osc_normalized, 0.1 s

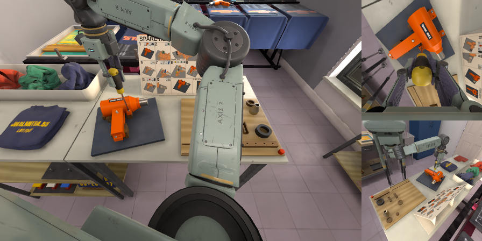R 568 405 237, 0 2 -100, 100 2 0, 30. Base. Head 20 50. Camera 228 26 536, 60 22 -77, 34 -94 0

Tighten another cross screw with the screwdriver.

[0.002, -0.002, 0.000, -0.011, 0.000, -0.350, 0.64, 0.000, 0.000, 0.000, 0.000, 0.000]
